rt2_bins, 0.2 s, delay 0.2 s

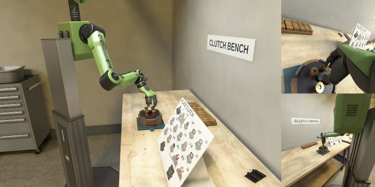R 276 -429 136, 1 -1 -100, -2 -100 1, 27, tips 15 26 124, 24 67 125, 6 68 125, -10 40 66. Base. Camera -658 -1279 646, 67 67 -32, 70 -71 -5

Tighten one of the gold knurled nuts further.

0 128 140 128 132 127 150 183 128 128 128 128 128 128 128 128 128 128 128 128 128 128 128
